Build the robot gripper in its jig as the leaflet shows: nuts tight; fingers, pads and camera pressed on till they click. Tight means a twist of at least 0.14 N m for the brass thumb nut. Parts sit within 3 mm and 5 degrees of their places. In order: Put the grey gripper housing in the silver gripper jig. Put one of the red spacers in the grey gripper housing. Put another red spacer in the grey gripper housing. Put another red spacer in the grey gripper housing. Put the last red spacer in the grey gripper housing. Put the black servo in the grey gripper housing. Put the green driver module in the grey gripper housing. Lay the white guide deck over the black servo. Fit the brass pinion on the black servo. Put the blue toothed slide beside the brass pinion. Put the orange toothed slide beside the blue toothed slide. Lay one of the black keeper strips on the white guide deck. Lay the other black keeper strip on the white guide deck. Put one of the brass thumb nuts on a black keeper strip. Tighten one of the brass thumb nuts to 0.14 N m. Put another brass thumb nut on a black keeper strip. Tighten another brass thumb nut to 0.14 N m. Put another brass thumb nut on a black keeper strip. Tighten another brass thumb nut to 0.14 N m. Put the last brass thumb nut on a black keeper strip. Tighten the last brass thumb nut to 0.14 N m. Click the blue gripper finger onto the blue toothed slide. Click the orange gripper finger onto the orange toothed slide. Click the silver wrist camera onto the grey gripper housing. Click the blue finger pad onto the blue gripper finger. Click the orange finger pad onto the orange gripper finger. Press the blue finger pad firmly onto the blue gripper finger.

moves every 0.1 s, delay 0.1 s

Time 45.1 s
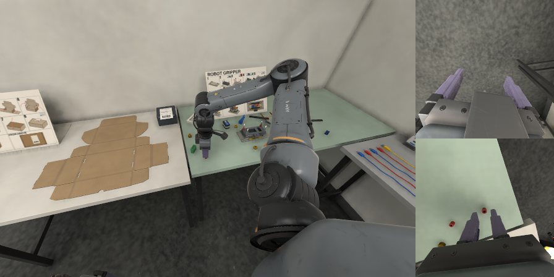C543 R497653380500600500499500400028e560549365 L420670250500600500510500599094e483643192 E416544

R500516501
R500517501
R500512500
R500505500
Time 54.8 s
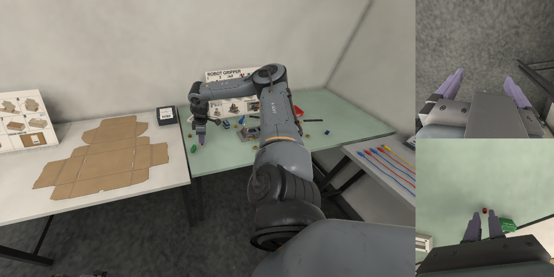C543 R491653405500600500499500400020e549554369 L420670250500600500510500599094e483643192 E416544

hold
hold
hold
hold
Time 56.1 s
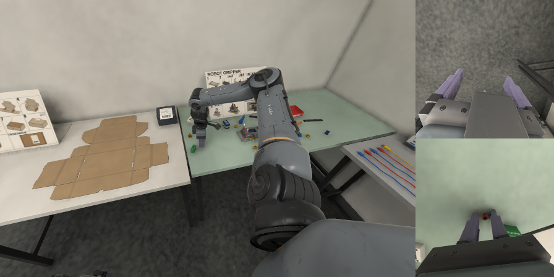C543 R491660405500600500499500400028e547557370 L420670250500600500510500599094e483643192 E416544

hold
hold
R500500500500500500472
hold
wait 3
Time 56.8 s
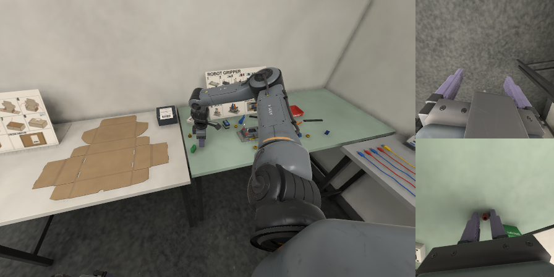C543 R491660405500600500499500400019e547557370 L420670250500600500510500599094e483643192 E416544

hold
R503497501
R511490502
R522484504
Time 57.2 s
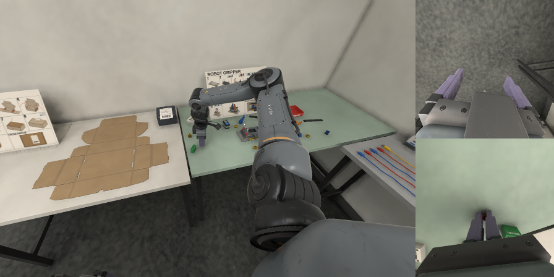C543 R492660405500600500499500400011e548557370 L420670250500600500510500599094e483643192 E416544

R535481508
R543481509
R547482509
R548483509
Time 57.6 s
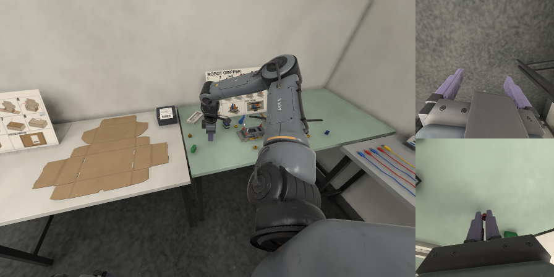C543 R506652408500600500499500400011e556546365 L420670250500600500510500599094e483643192 E416544

R547483510
R547483510
R547483510
R548484510
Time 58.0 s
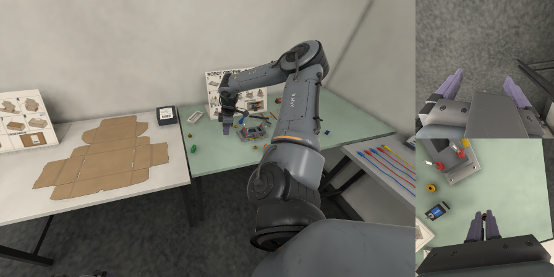C543 R527644413500600500499500400011e565536358 L420670250500600500510500599094e483643192 E416544

R549485510
R548487510
R549489510500501500500
R549492510
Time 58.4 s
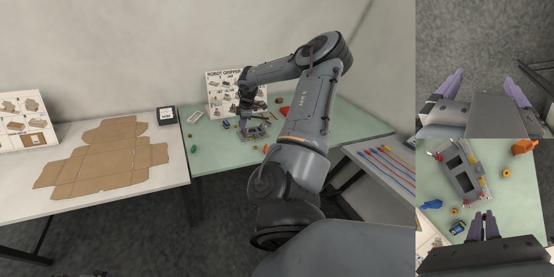C543 R549638417500600500499500400011e571531353 L420670250500600500510500599094e483643192 E416544

R550496510
R548499510
R544501509
R535504507
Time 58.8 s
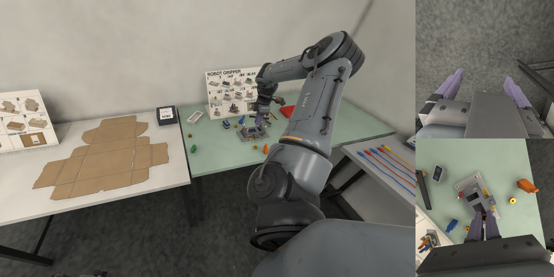C543 R571635422500600500499500400011e574531351 L420670250500600500510500599094e483643192 E416544

R523507504
R513507503
R505504501
hold
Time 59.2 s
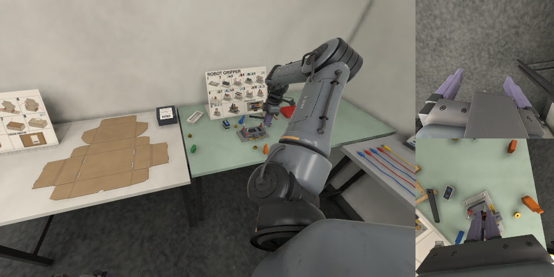C543 R582638424500600500499500400011e576535352 L420670250500600500510500599094e483643192 E416544

hold
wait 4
R500501500
R500502500
R500504500
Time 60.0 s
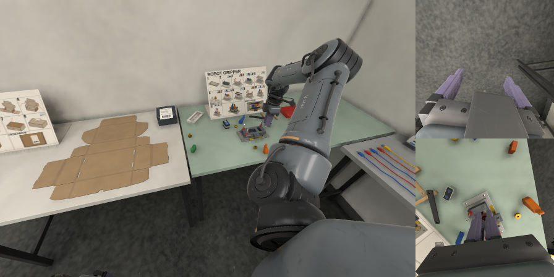C543 R582638424500600500499500400011e576535352 L420670250500600500510500599094e483643192 E416544

R500505500
R500505500
R501505500
R501506500
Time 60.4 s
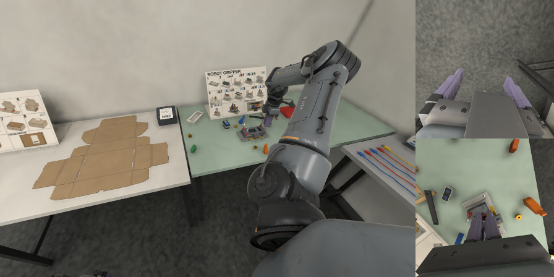C543 R582640424500600500499500400011e576536353 L420670250500600500510500599094e483643192 E416544

R500506500
R500505500
R500505500
R500505500
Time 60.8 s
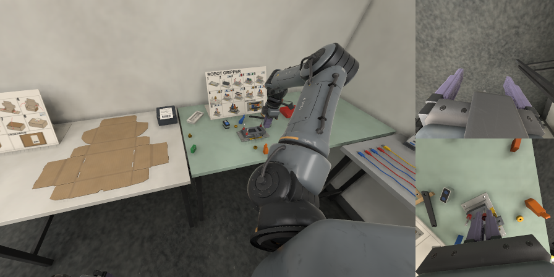C543 R583643424500600500499500400011e576538353 L420670250500600500510500599094e483643192 E416544

R500505500
R500506500
R500506500
R500505500
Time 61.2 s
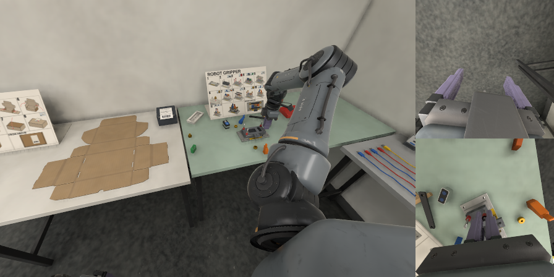C543 R583645424500600500499500400011e577539354 L420670250500600500510500599094e483643192 E416544

R500505500
R500505500
R500505500
R500506500
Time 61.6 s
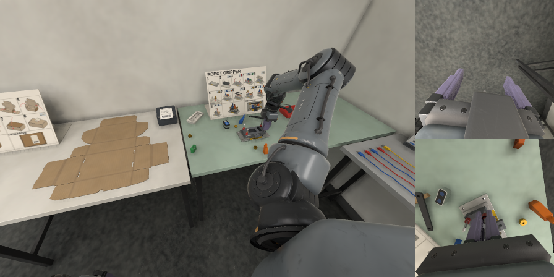C543 R582648424500600500499500400011e577540355 L420670250500600500510500599094e483643192 E416544

R500506500
R500505500
R500505500
R500505500
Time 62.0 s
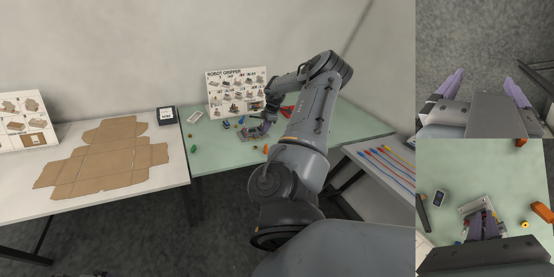C543 R583650424500600500499500400011e577542355 L420670250500600500510500599094e483643192 E416544

hold
R500500500
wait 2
R500500500500500500510
R500500500500500500509
hold
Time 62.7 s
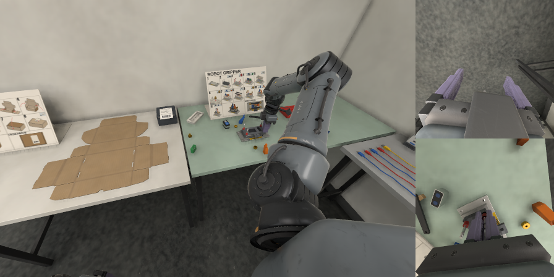C543 R582651424500600500499500400011e577543355 L420670250500600500510500599094e483643192 E416544

hold
hold
hold
R500494500
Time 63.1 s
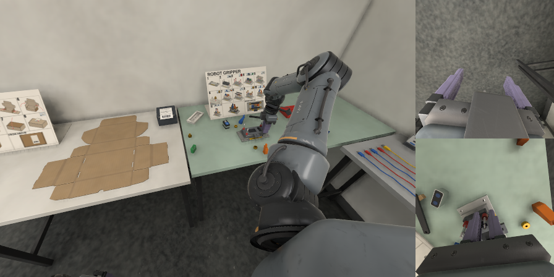C543 R582651424500600500499500400020e577543355 L420670250500600500510500599094e483643192 E416544

R500482500
R499469501500498500500
R496458502500496500500
R486461506500486500500
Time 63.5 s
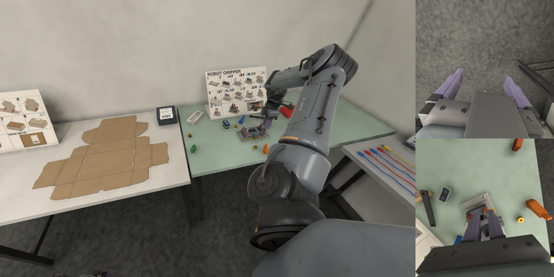C543 R582641424500600500501500400020e576538354 L420670250500600500510500599094e483643192 E416544

R468477513500467500500
R454491518499453500500
R449498519499448500500
R449502520500448500500
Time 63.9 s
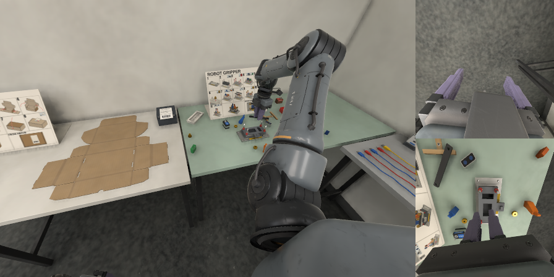C543 R567632430500600500553500415020e566531355 L420670250500600500510500599094e483643192 E416544

R450504520500448500500
R450505520500448500500
R450507520500449501500
R454513518500452501500
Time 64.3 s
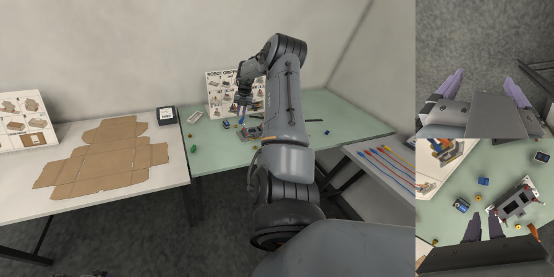C543 R544634439501600499598499480020e548533361 L420670250500600500510500599094e483643192 E416544

R462519515501460500500
R472522511501471500500
R485521506500485501500
R495516502500495501500
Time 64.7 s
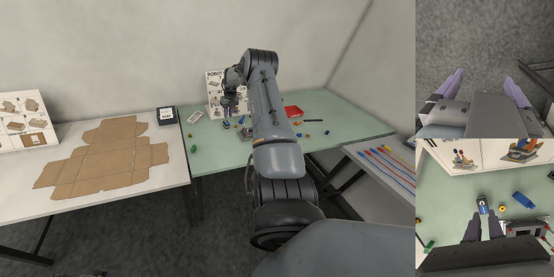C543 R529642445501600500594500534020e535542366 L420670250500600500510500599094e483643192 E416544

hold
R500501501501500500500
hold
hold
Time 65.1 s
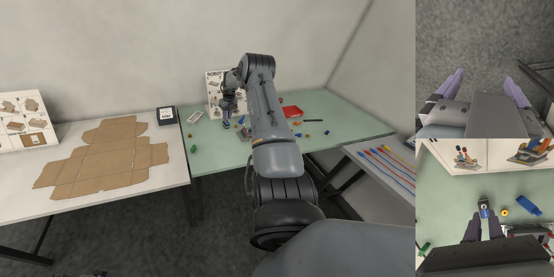C543 R528645445500600500593500536020e534545368 L420670250500600500510500599094e483643192 E416544

hold
R500500500500500500524
hold
hold
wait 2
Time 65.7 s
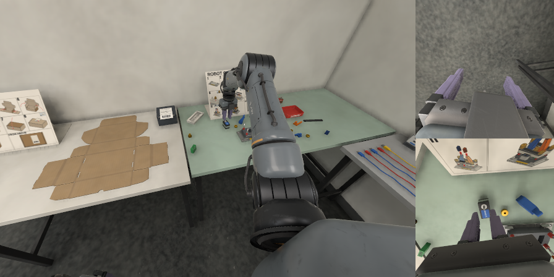C543 R528645445500600500593500536033e534545367 L420670250500600500510500599094e483643192 E416544

hold
hold
R500506500
R500512500
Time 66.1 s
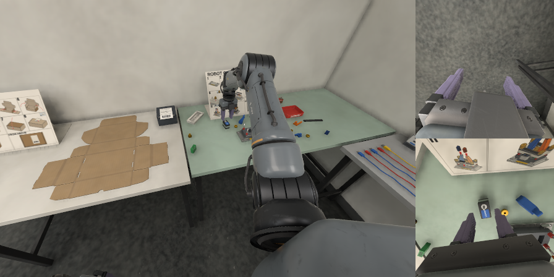C543 R528645445500600500593500536044e534545368 L420670250500600500510500599094e483643192 E416544

R500515499
R500515499
R501514500
R500511501
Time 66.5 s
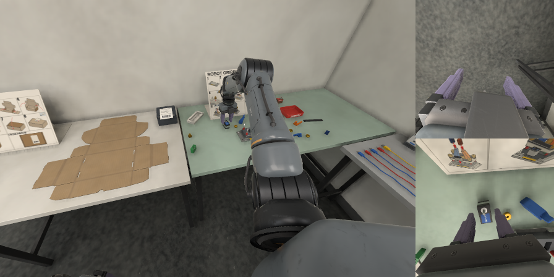C543 R528652445500600500593500536044e534548369 L420670250500600500510500599094e483643192 E416544

R500506501
hold
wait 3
R500500500500500500460
R500500500500500500460
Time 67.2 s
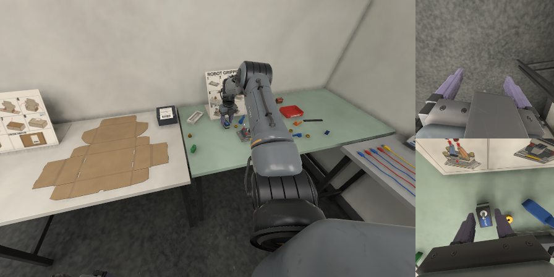C543 R528654445500600500593500536044e534551369 L420670250500600500510500599094e483643192 E416544

R500500500500500500460
hold
hold
R500500499500500500466
hold
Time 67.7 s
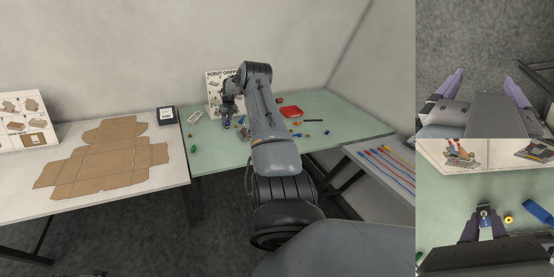C543 R528654445500600500593500536028e534551369 L420670250500600500510500599094e483643192 E416544

R500500500
R501496500500502500500
R504487498500506500500
R510476495500514500500
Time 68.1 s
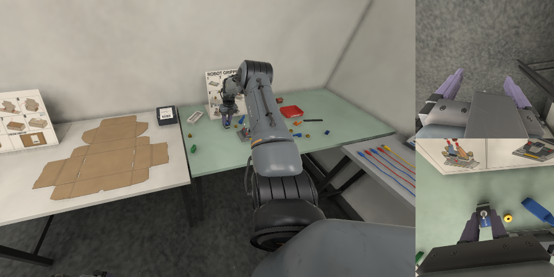C543 R529653445500600500594500534028e535550369 L420670250500600500510500599094e483643192 E416544

R519469490500526500500
R527467486500535500500
R531467484499540500500
R533469482499543500500
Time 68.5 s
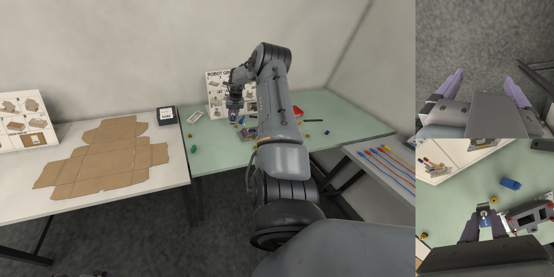C543 R538639440500600501600500491028e542538365 L420670250500600500510500599094e483643192 E416544

R534471481499545500500
R534478482499545500500
R535488482500546500500
R533501482500544500500
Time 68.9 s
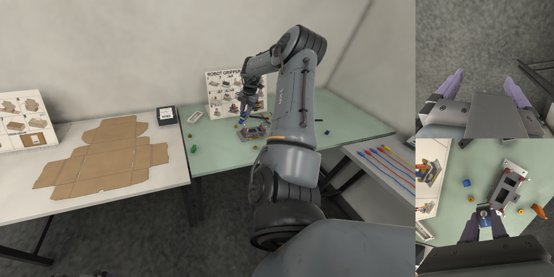C543 R553629432500600500570500429028e555529357 L420670250500600500510500599094e483643192 E416544

R529513484499538500500
R521521488499528499500
R510525494500514499500
R503524499500505500500
